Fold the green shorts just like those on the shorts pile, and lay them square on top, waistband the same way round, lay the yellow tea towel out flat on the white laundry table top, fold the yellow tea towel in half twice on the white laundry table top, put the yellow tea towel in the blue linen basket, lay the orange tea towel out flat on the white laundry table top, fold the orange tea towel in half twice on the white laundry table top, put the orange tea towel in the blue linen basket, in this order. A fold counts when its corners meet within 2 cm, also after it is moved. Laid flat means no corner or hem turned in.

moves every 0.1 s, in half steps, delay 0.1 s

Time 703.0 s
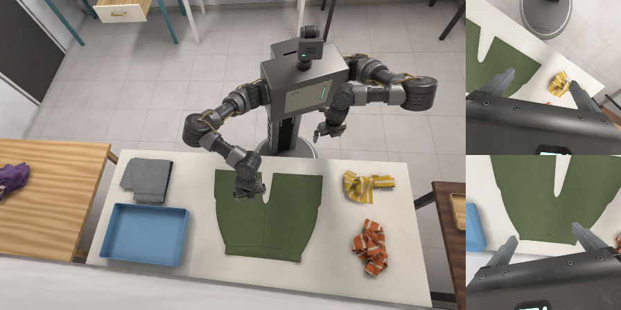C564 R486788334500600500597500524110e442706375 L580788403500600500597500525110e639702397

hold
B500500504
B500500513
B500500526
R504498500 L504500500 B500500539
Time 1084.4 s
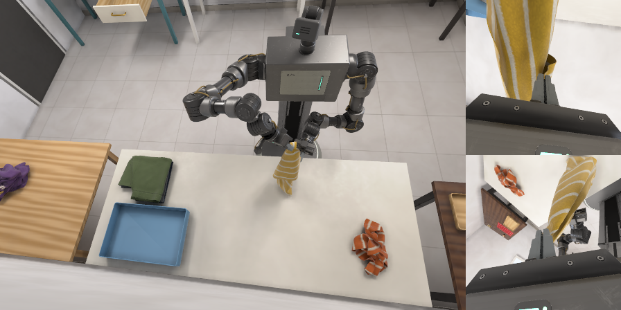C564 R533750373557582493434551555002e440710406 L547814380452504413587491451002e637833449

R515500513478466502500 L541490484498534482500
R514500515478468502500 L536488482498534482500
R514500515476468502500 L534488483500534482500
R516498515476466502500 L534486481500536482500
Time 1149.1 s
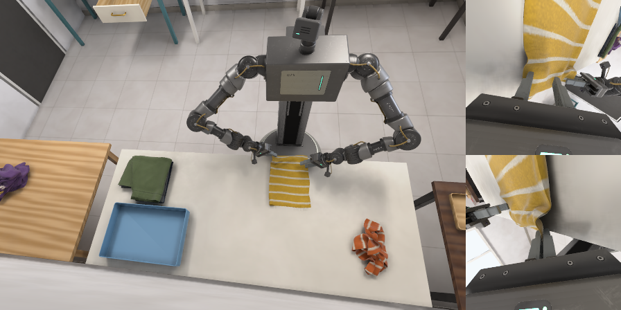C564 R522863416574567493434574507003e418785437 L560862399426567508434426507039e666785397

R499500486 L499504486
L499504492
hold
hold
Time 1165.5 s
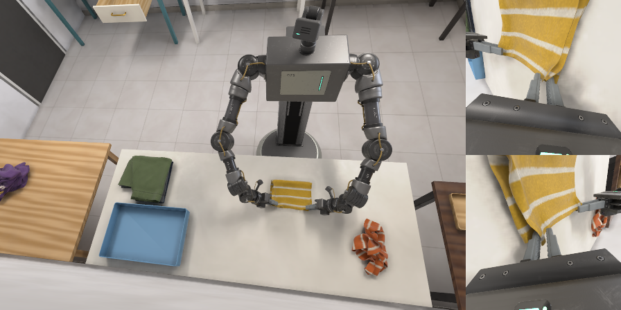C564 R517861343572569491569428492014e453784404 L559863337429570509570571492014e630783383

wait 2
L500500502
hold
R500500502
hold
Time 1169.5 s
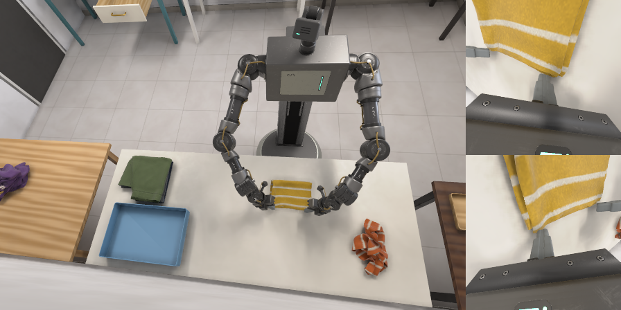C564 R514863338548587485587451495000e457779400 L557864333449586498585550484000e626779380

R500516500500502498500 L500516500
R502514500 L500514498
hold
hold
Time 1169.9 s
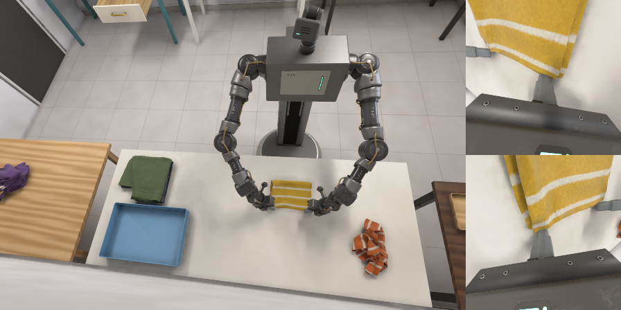C564 R514866337549586485586450495000e458780400 L557866333449586498585550484000e624780381

L502510500500500498500
hold
hold
hold
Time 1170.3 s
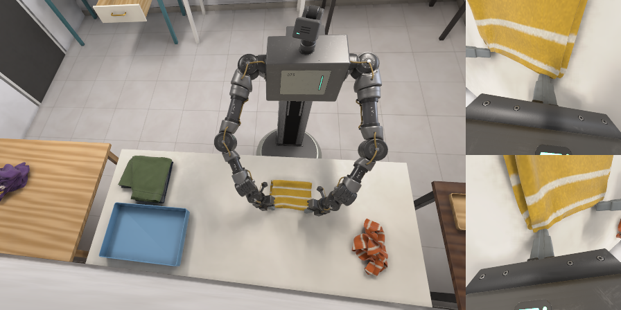C564 R514866337549586485586450495000e458780400 L557866333449586497585550484000e624780381

L502508500
L502506500
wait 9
L502504500
L502506500
R500504500
hold
hold
hold
hold
hold
R498504500
R496504500
R494504501
R492504501
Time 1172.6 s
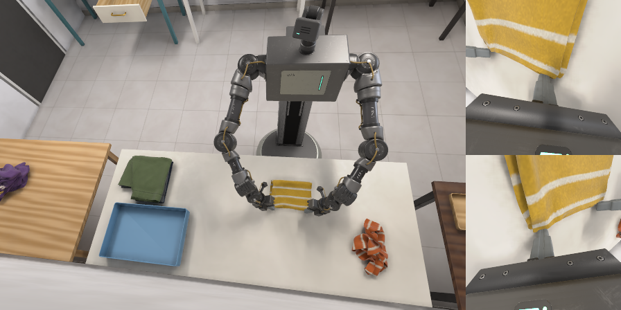C564 R513866337549586485586450495000e457780400 L557866333449586497585550484000e624780381

R492504503
R490504503
hold
hold
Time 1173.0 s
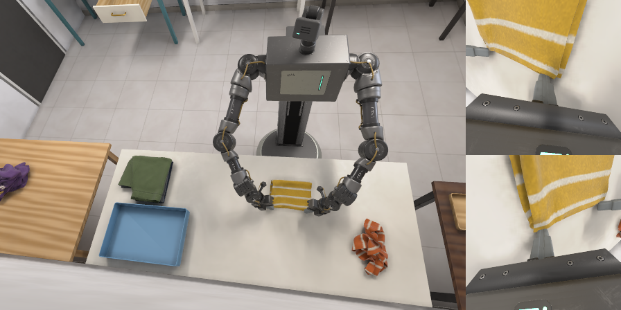C564 R512866338549586485586450495000e456780401 L557866333449586497585550484000e624780381

hold
R496484500502498502500 L502488500
R496466500502498504514 L506468501500500498510
R504456504503498510500 L519446504494510497508
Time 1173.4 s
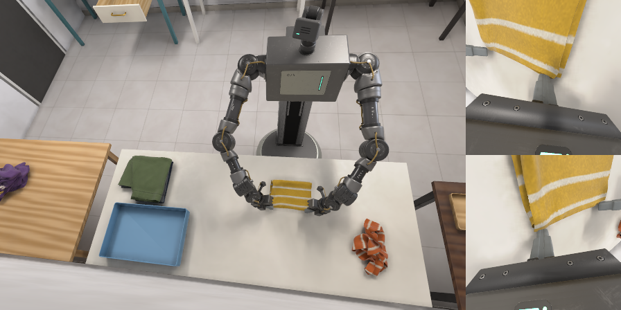C564 R511863338548587486587451495000e455778400 L557863333450586497586549484000e627778380

R516460517506498516528 L536438515487520493511
R529464525506498520500 L553438527485524493500
R539472530506498520528 L564448538487526493510
R543480532506498521500 L567458546487528491500
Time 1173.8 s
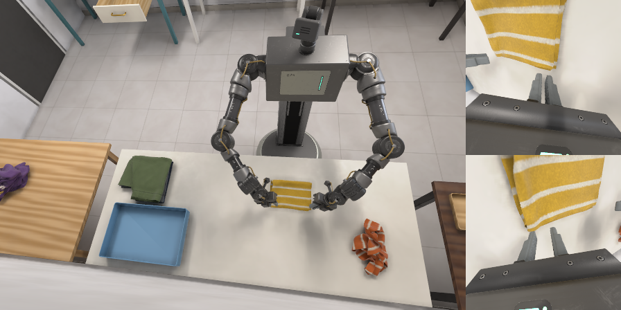C564 R517855342537592490592462494042e457773397 L567851338454588496584543466018e643771380

R541486532506498521511 L561468550485528491503e578468514
R535492527506498518500 L543480550485528491500
R528496521505500514505 L527490546483528494500
R519500514503500510500 L512498543483528494500
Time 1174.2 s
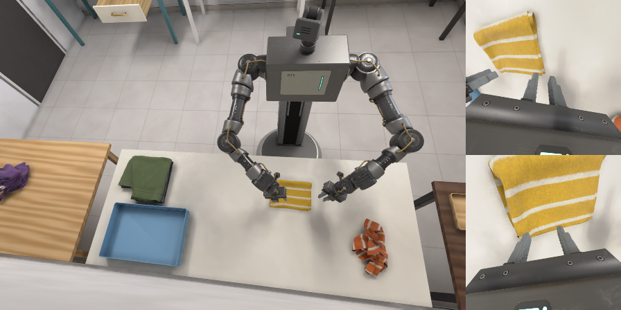C564 R524853348525597494597475494058e465771393 L577846348458591495577533445021e656766383

R515502513503500506505 L510500539481526494504
R517502512503500506500 L508500537481526494500
R517500512503500506506 L508500537481526494500
R517500510501500506500 L506500536481526494500
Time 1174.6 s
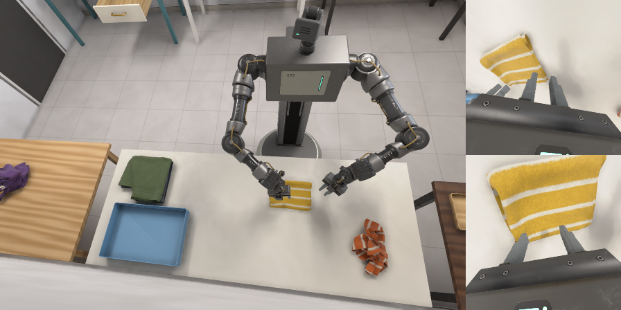C564 R528853350520598495598480493069e470770392 L579846356461591490566520428025e661766385

R515500509501500506505 L508500535481526494504
R513502509503500506500 L508500535481526494500
R513502509502500504505 L506500536479526494500
R515502509500500504500 L505500534479526494500
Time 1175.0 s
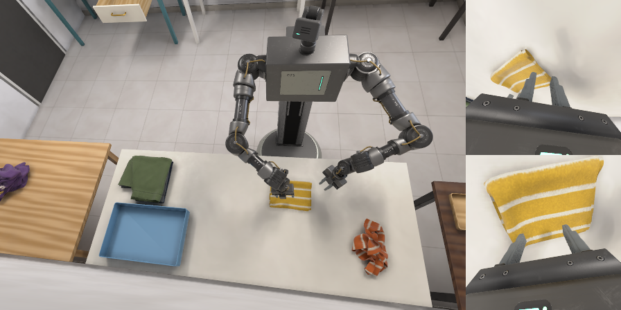C564 R531854352516599496598483493079e474770391 L580846363462591484551506414029e665766387

R513502507501498506505 L505500534481526494503e515498507
R513502507503498506500 L506500536481526494500e515498507
R511502507503500506506 L506500536481526494500e515502509
R511502507501500506500 L506502536481526494500e515506511
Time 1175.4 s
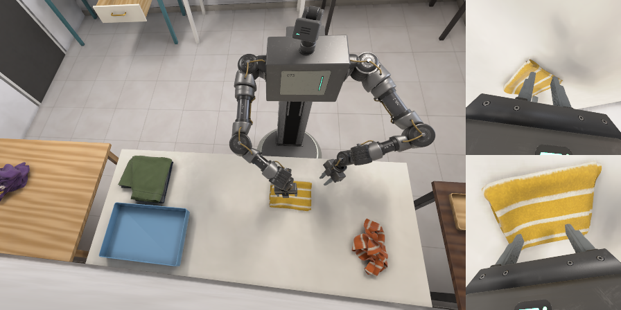C564 R533854354512599498599487494090e479770390 L581846370463590478534491406032e668766389

R509502505501500506505 L506500536479526494504
R507502505503500506500 L506500538479524494500
R509502505503500506505 L506500540481526494500
R509504505501500506500 L504500540481526494500
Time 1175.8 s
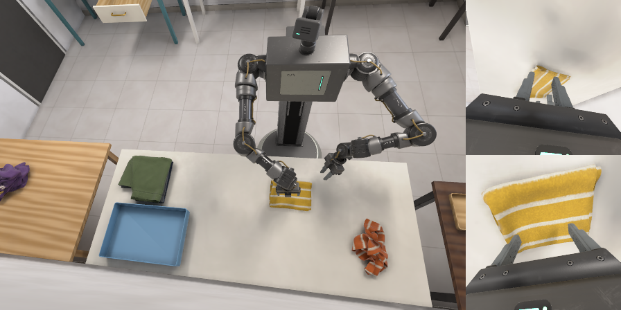C564 R535855355508600499599492494100e483770390 L583846378462588472515476404036e670768392

R507504505501500506505 L504500542481526494503
R507502505 L506500544479526494500
R504502504500500504503 L507500546480526496500
R505504506501500506500 L503502548478520498500
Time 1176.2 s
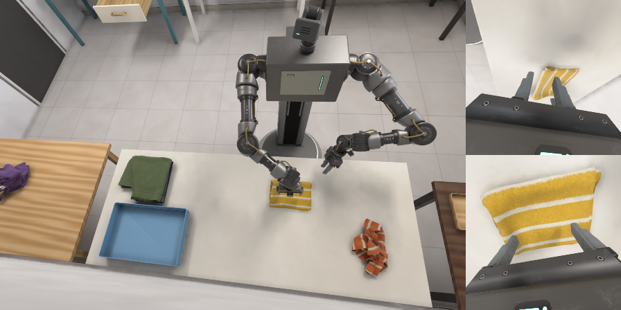C564 R537855356505600499600495493108e487770389 L584846387459585467496462408039e675773396

R505504506 L503502548476514498500
R504504504502500502500 L500502540478508500500e532556561
R502504502 L497502528484504502500e531556567
R500504502500500502500 L496504522486500501500e530566583
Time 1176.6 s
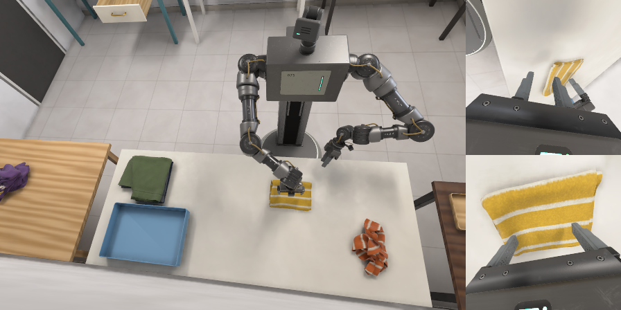C564 R537856356503600501600497493108e489770389 L584847396457580458490449415039e681784408

R500502502 L492502523486500503500e527582608
R502502502 L496502522486500501500e521594633
R502502502500502500500 L496502522486500503500e503602652
R502504504 L498506522484500504500e486598660
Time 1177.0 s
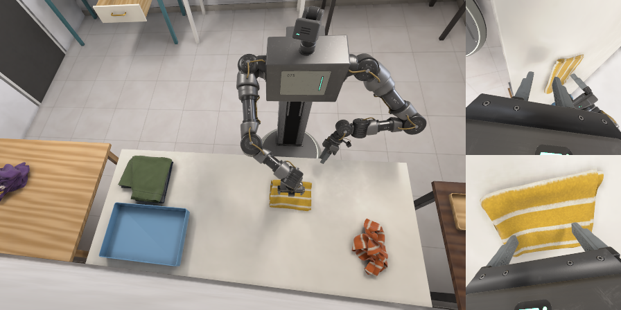C564 R538857357502600500600498493108e490770389 L583847401456575451490442419039e684802432

R500506502 L500508520484500502500e471586656
R500506502 L500510520484498500500e464570638
R500506502500500502500 L496510522484498502500
R502508502 L492516537478498502500
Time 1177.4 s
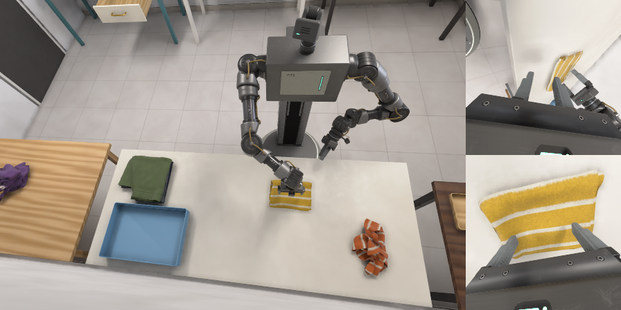C564 R538858357501600500600499493108e491771390 L583849406455570444491434425039e678816460

R502510502 L487522554470498503500e455530657
R500512504500502502500 L485526568466498503500e466508644
R500512504 L481526572464500504500e475494615
R502512502 L484522560470500503500
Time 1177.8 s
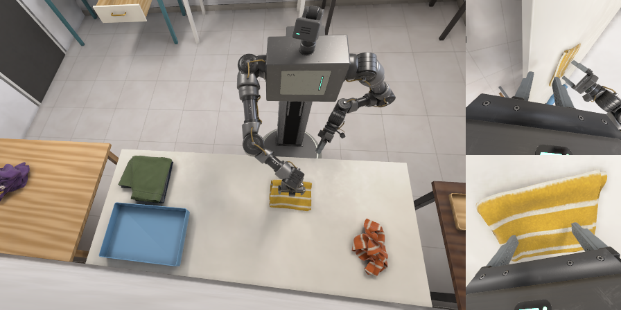C564 R538860358500600501600500492108e492772390 L580855419454555430492419441039e672819487

R502510498500500502500 L487518548478500504500
R500506498 L493510527488500503500
L495504511494500501500
hold
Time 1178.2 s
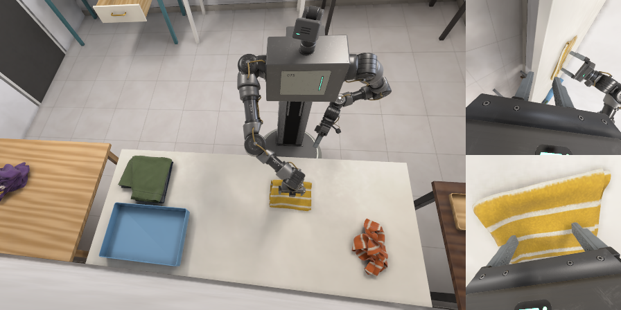C564 R538862358499600501600501492108e493773390 L578857426454547425494413450039e670818495

hold
L500500500
hold
R500502500
R500510500
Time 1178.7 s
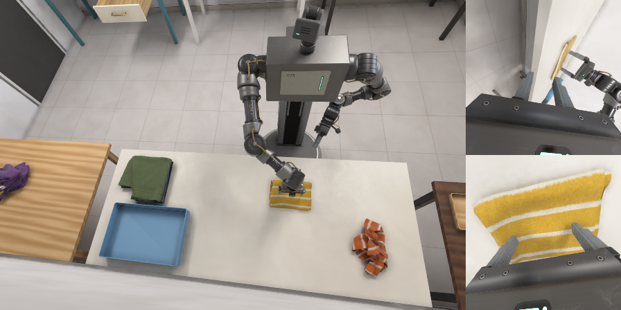C564 R538862358499600501600501492108e493773390 L578857425454546425494413451039e670818495

R502518502498500498500
R502522502
R500518500
R500508500
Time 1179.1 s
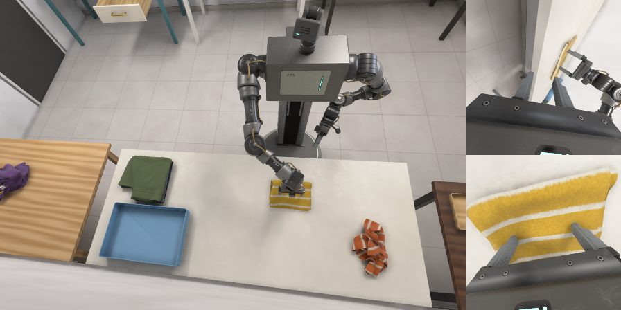C564 R539866358500600500600500492108e494775391 L578857426454547425494413450039e670818495

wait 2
R500500500
R500502500
hold
R500502500
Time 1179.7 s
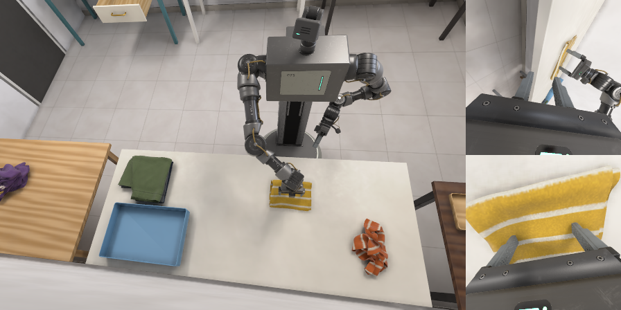C564 R539866358500600500600500492108e494776391 L578857425454547425494413450039e670818495

R500504500
hold
R500504500
R500504502500496500500
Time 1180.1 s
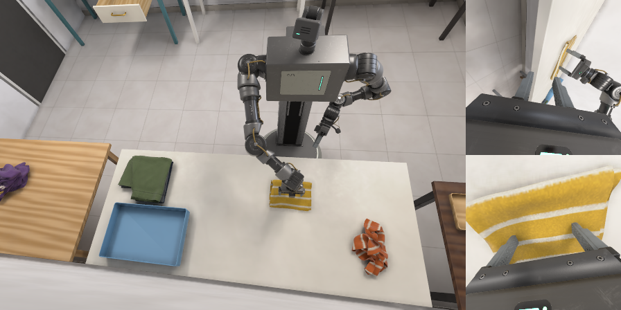C564 R539867358500600500600500492108e494776392 L578857426454546425494413451039e670818495

R500504504500488500500
R501504508500478500500
R499504510500470500500
R499502510500468500500
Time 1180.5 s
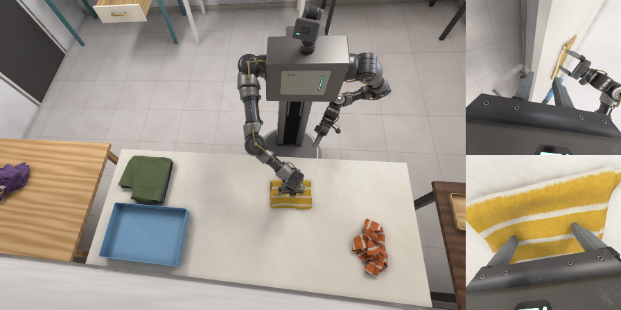C564 R539867359500600500600500506108e493775391 L578857426454546425494413451039e670818495

R499502510500466500500
R501504512500466500500
R501502512500464500500
R501502512502466500500
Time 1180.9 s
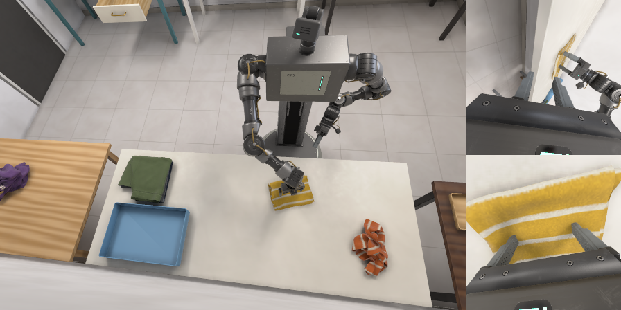C564 R539867361500600499596500529108e492775391 L578857426454546425494413450039e670818495

R499504512502466502500
R499502512500466502500
R501502512500466500500
R501504512500466500500
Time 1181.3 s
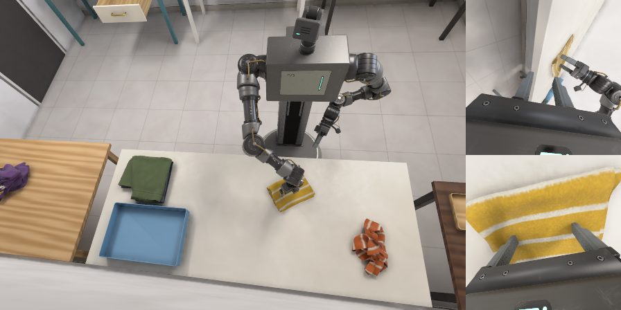C564 R539867364500600500586500551108e491774391 L578857426454547425494413450039e670818495

R499504512500466500500
R499502512500466500500
R499502510500466500500
R501502510500466500500
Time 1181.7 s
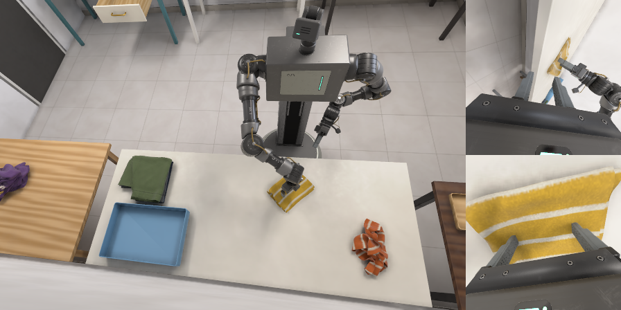C564 R539867366500600500571500570108e490773390 L578857426454547425494413450039e670818495

R501502512500466500500
R501504514500466500500
R501502512500466500500
R501502512500466502500
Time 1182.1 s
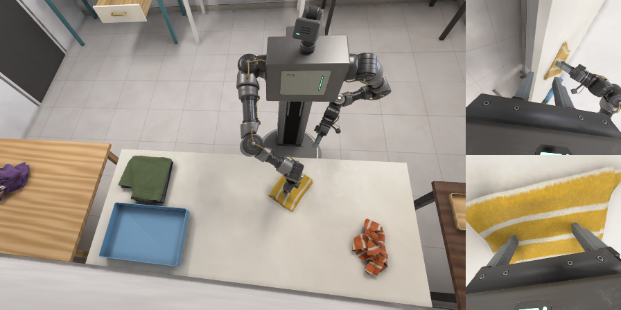C564 R540867368500600500552500585108e489772390 L578857426454546425494413450039e670818495

R501504512500466502500
R501502514500466500500
R499502514500466500500
R499504512500464500500
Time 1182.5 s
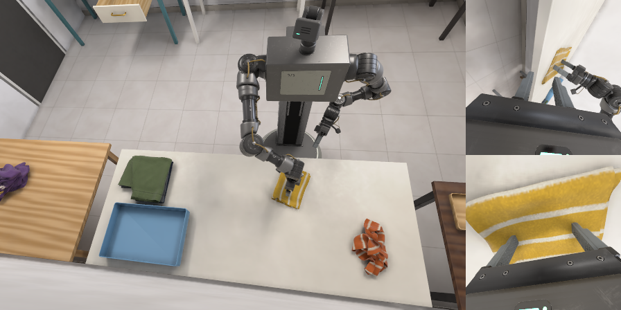C564 R540867371500600500530500595108e489771390 L578857426454547425494413450039e670818495

R501502512500464500500
R501502512500466500500
R501504512500466500500
R501502512500466500500
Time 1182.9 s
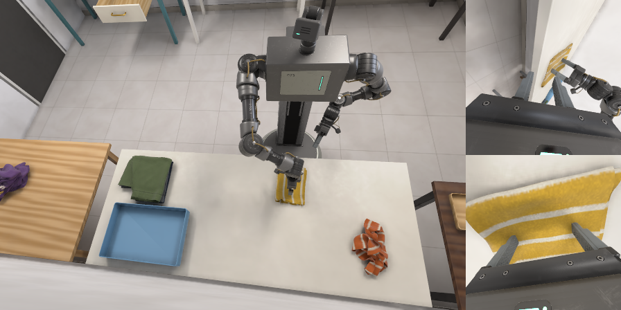C564 R540867373500600500506500600108e489769389 L578857426454547425494413450039e670818495

R499502514500466500500
R501502512500466500500
R501502510500466500500
R501502512500466500500
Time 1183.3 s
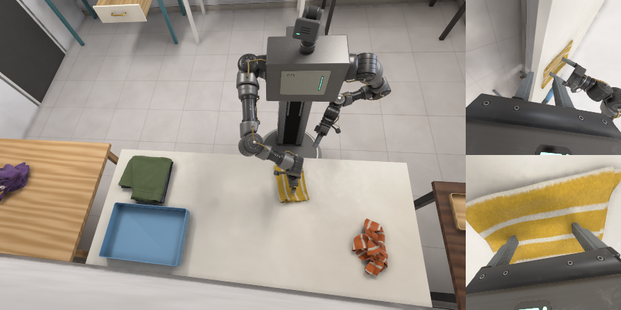C564 R540867375500600500482500598108e489768389 L578857426454547425494413450039e670818495

R501502512500466500500
R501504512500466500500
R501504512500466500500
R501502512500466500500
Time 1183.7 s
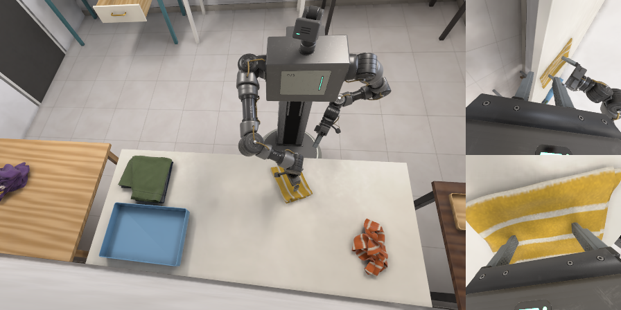C564 R541867378500600500459500591108e489767388 L578857426454546425494413450039e670818495

R499502510500466500500
R499502510500466500500
R501502512500466500500
R501502512500466500500
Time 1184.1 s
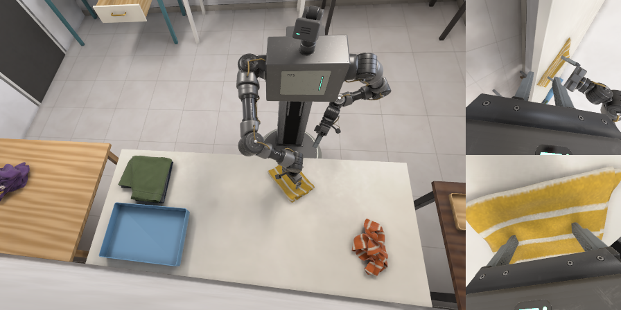C564 R541867380500600500441500581108e489766388 L578857426454547425494413450039e670818495

R501502514500466500500
R501502514500466500500
R499502514500466500500
R500502516500464500500
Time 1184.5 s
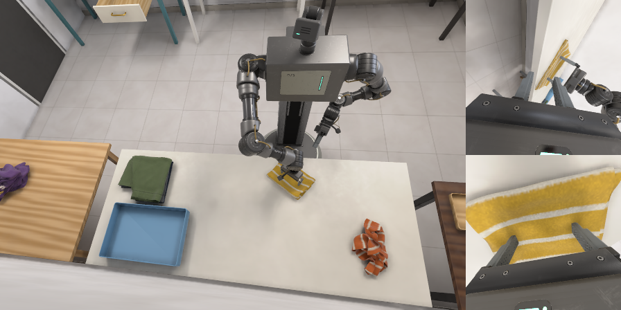C564 R541867383500600500421500562108e490764388 L578857426454547425494413450039e670818495

R502502516500466500500
R502502520500466500500
R500502520500466500500
R500502524500466500500
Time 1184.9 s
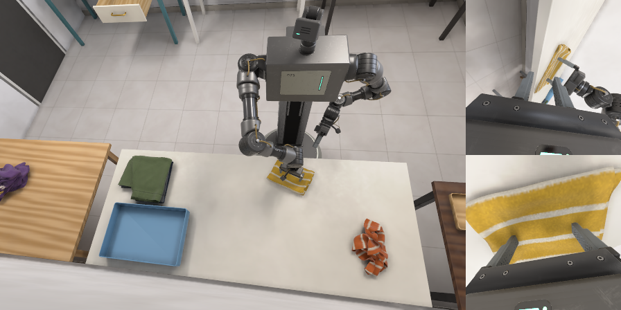C564 R541867386500600500409500541108e491763387 L578857426454547425494413450039e670818495

R503502526500468500500
R503502528500470500500
R503502528500474500500
R505502530502478500500
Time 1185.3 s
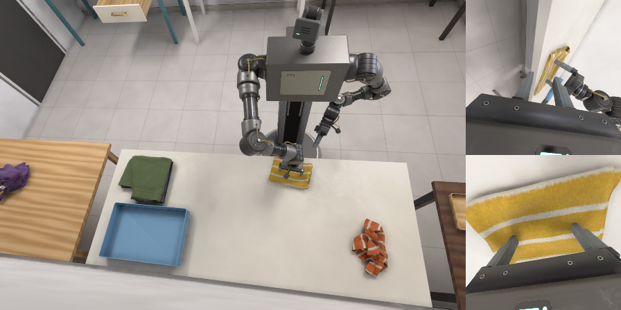C564 R542867392500600500402500520108e492762387 L578857426454547425494413450039e670818495

R505502530502480500500
R503502530500484500500
R503502530500490500500
R503502526500494500500
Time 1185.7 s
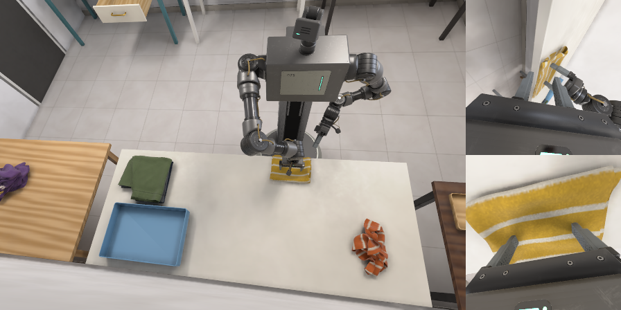C564 R542867397500600500400500509108e493763387 L578857425454547425494413450039e670818495

R502502520500496500500
R501504512
R501504506502498500500
hold
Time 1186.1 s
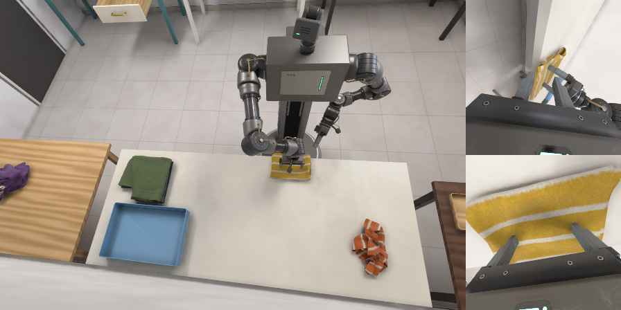C564 R543867400500600500400500507108e494763388 L578857426454547425494413450039e670818495

R500502502
R500502502500500500500
R500504504
R501504508
hold
